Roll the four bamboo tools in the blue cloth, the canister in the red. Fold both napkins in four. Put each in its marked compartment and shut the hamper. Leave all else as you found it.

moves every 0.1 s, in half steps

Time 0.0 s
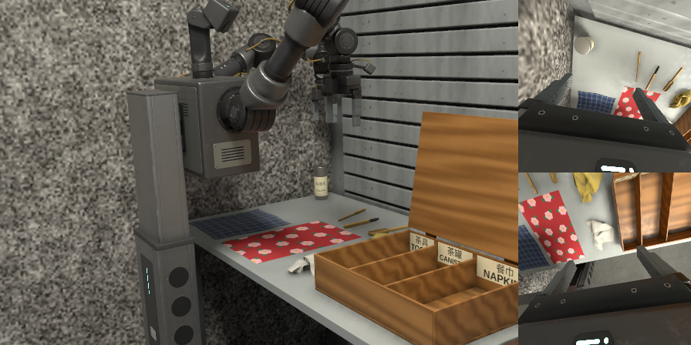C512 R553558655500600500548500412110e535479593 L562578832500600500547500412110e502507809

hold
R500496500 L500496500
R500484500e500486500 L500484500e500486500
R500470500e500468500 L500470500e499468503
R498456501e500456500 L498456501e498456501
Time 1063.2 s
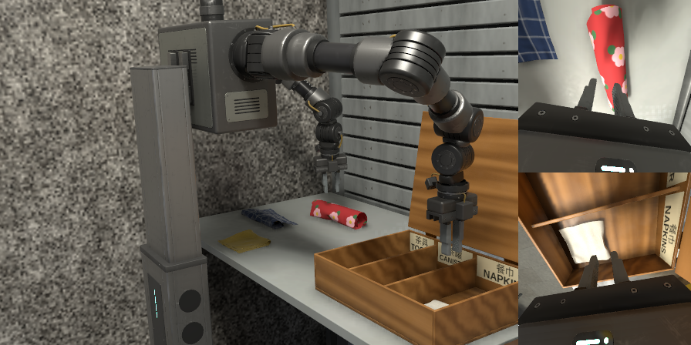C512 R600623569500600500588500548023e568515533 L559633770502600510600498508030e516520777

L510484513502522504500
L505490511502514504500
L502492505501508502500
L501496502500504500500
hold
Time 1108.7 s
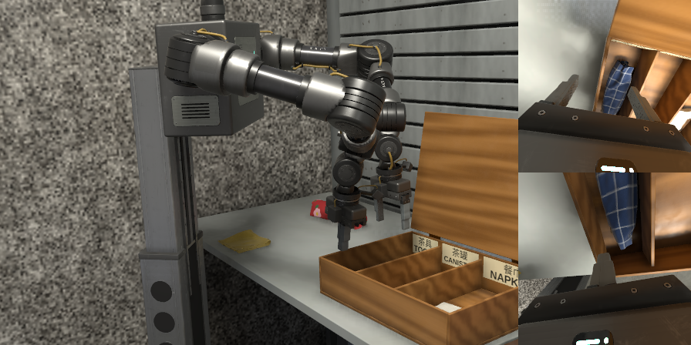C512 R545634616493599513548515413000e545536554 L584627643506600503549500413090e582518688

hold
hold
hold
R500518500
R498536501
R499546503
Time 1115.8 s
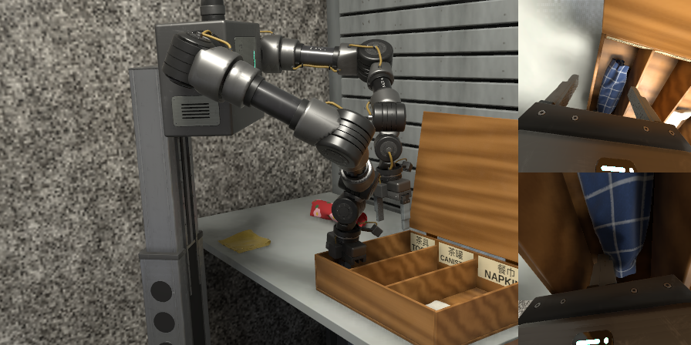C512 R545659621493599513548515413000e541553564 L584627643506600503549500413090e582518688

R511498504
R509500505
R508500503
R506500504
R506500504
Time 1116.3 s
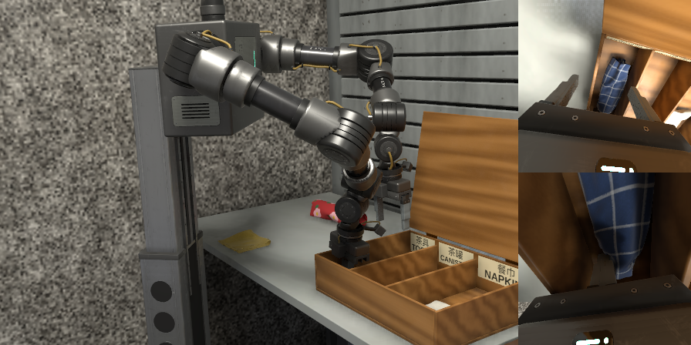C512 R548659622493599513548515413000e541553565 L584627643506600503549500413090e582518688

hold
hold
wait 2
R495498498
R488496499
R484494498
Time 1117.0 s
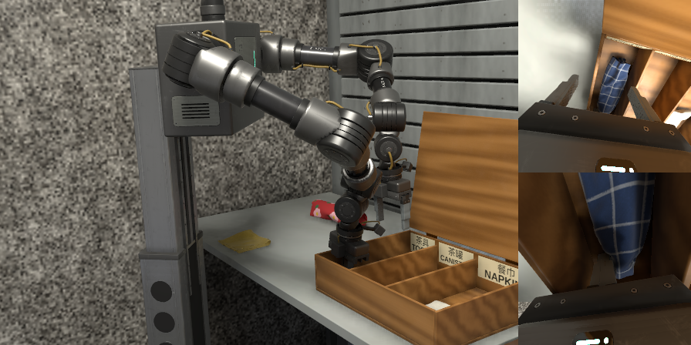C512 R547659622493599513548515413000e541553565 L584627643506600503549500413090e582518688

R479492498
R484486498
R487482499
R491480500
R492484501
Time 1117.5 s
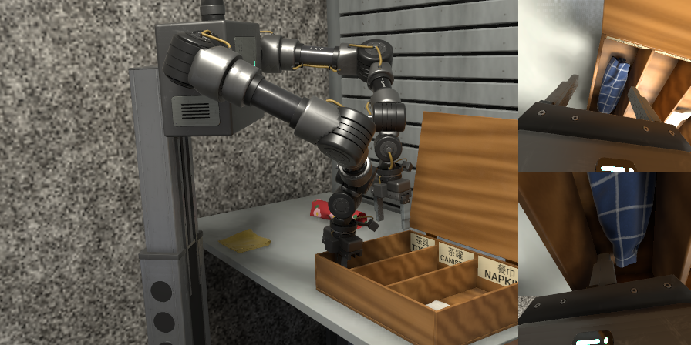C512 R543655621493599513548515413000e541552562 L584627643506600503549500413090e582518688

R494486501
R496490500
hold
hold
hold
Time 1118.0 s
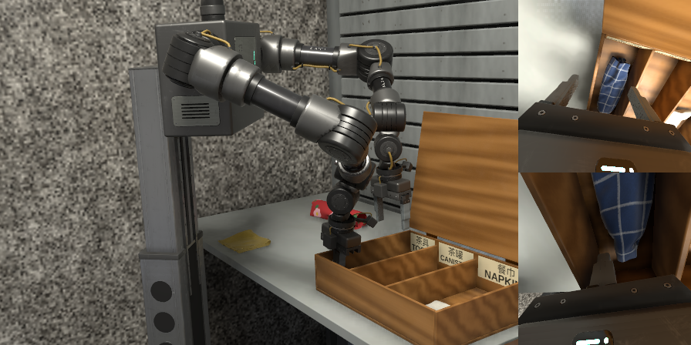C512 R542653622493599513548515413000e542551561 L584627643506600503549500413090e582518688

R502484504
R504468505
R509460505e515468500
R507460506
R507460506
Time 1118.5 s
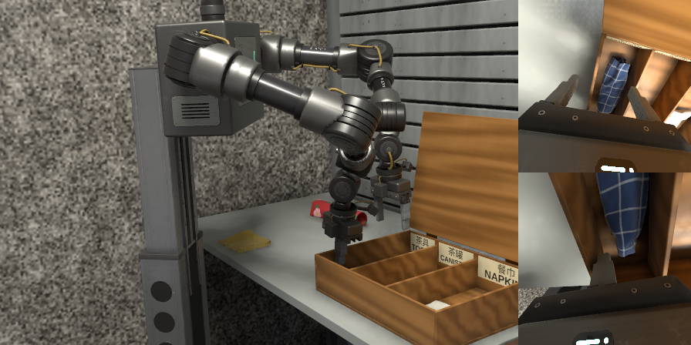C512 R544645623493599513548515413000e544545561 L584627643506600503549500413090e582518688

R507464506
R506476504
hold
hold
hold
R502504495497500499522
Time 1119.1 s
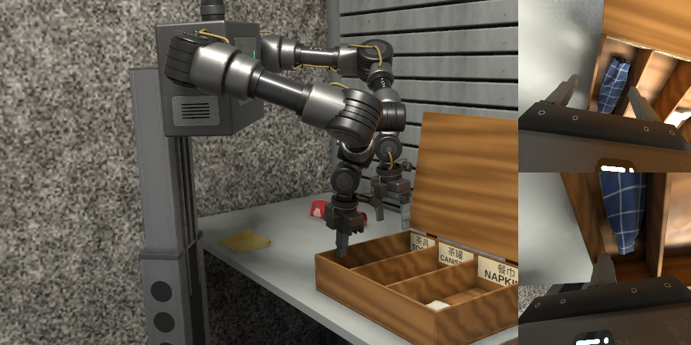C512 R545641623493599513548515413000e545542561 L584627643506600503549500413090e582518688

R503510488497500497500
R506514480495500498500
R507518477494500496500
R507524482494500496500
R506528484
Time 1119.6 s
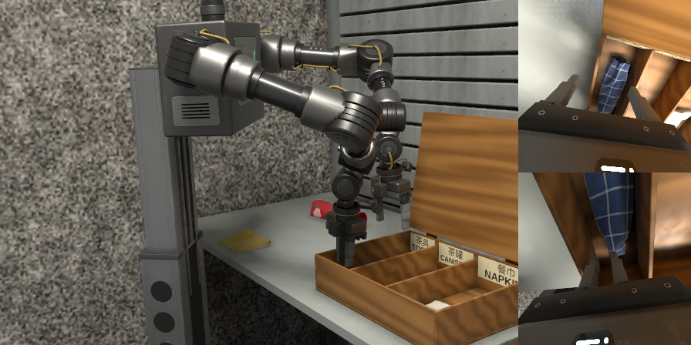C512 R547645619496600508548509413022e545544561 L584627643506600503549500413090e582518688

R503526492497500499500
R500524496
R500518500
R500514500
hold
